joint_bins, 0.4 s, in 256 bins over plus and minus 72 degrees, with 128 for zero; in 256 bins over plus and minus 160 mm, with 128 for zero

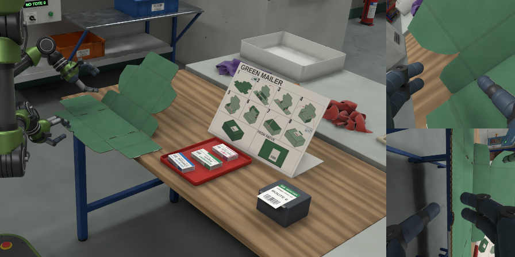R joints -59 -25 118 -23 -73 50, 375 11 789, 92 21 -34, 33 7 94, 26, tips 0 -22 146, 12 21 147, -12 21 147. L joints -1 -3 120 35 -88 34, 585 129 905, 86 -16 -48, -43 -73 -53, 70, tips 0 44 146, 12 -43 146, -12 -43 147. Torso joints 564. Base. Camera -458 -1594 1748, 61 65 -46, 75 -65 7

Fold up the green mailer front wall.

128 128 128 128 128 128 52 128 128 128 128 128 128 128 128 128 115 138 124 131 125 168 142 128 128 128 128 128 128 128 128 128 128 128 128 128
